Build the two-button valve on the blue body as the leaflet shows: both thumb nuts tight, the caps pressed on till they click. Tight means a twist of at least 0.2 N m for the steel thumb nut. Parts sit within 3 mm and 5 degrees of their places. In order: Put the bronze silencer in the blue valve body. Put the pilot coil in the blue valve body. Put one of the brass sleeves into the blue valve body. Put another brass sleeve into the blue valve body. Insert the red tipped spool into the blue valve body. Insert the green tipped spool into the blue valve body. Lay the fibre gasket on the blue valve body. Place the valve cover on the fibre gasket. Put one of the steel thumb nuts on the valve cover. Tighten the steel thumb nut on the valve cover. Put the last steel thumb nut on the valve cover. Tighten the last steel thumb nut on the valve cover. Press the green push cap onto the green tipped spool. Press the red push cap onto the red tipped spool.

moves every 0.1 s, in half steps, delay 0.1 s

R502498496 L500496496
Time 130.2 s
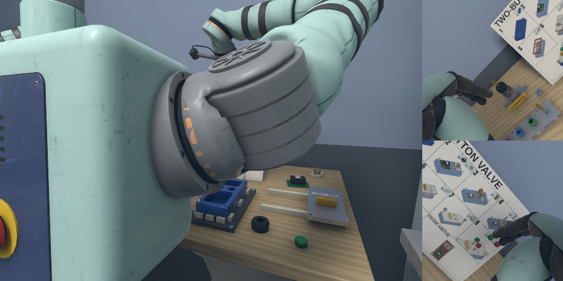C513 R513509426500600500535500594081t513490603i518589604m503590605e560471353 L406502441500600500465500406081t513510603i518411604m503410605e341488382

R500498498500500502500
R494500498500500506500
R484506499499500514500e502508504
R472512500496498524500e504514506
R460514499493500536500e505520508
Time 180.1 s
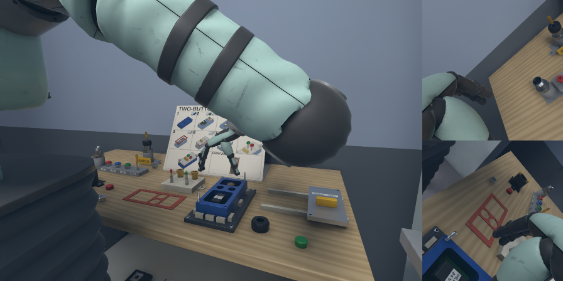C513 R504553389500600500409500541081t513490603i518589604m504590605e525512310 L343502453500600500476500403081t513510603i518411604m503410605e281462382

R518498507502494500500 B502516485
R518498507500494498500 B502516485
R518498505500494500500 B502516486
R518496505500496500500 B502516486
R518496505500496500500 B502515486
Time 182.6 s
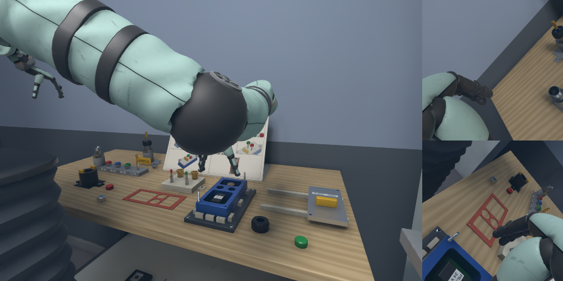C513 R504553388501600501409500542081t513490603i518589604m504590605e500510314 L341502473500600500460500408081t513510603i518411604m503410605e267462414

hold
R491498511500506500500t500501500i500496501m500499500
R482498527500516500500t500506501i500491501m500493500
R471498544500524500500t500511501i500486501m500488500
R462498555500528500500t500515501i500488500m500488500
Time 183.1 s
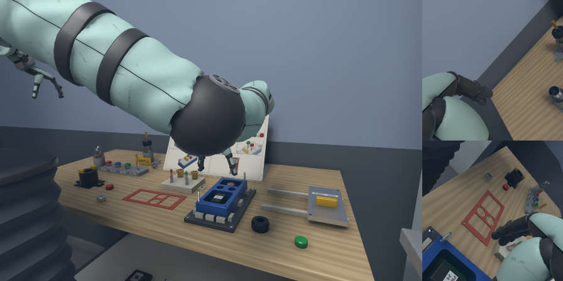C513 R502553391501600500412500547081t513492604i518584605m504588605e499511315 L340502473500600500460500408081t513510603i518411604m503410605e267462414

R459498563500532500500t500513500i500489500m500488500
R459498567502536500500t500512500i500496500m500488500
R457498567502536500500t500505500i500495500m500495500
R457496565502534500500t500504500i500496500m500495500e477524538
R457496565502534500500t500504500m500499500
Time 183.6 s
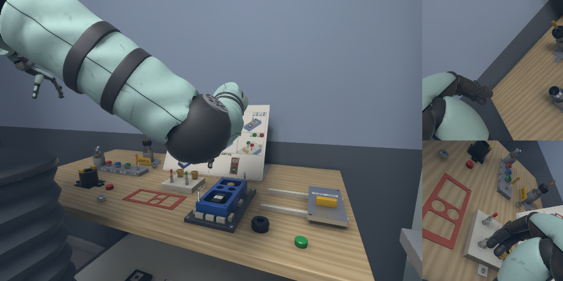C513 R491553409500600499430501572047t513510605i518570605m504569605e496516324 L340502473500600500460500408081t513510603i518411604m503410605e267462414

R457498565502536500500t500501500m500498500
R457498565502536500500t500504500i500497500m500498500
R457498567502534500500t500499500i500499500m500499500
R457498567500534500500t500499500
R457498565500536500500i500501500
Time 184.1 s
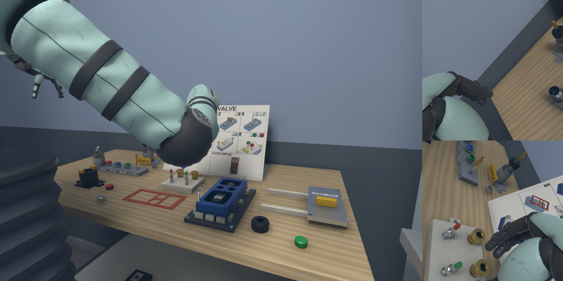C513 R479554428500600500457500590040t513513605i518565605m504567606e489520336 L340502473500600500460500408081t513510603i518411604m503410605e267462414

R457502563502534498500e456516555
R462510559502532498500
R473526540502524500500
R484538521502512500500
R494536506
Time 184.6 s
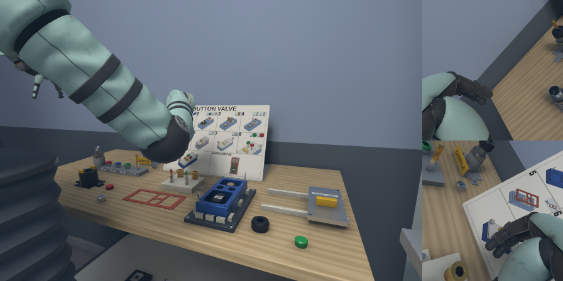C513 R469557445500600499486500599042t513512605i518566605m504567606e479524350 L340502474500600500460500408081t513510603i518411604m503410605e267462413

R500526498500502498500
R502514496
hold
hold
hold
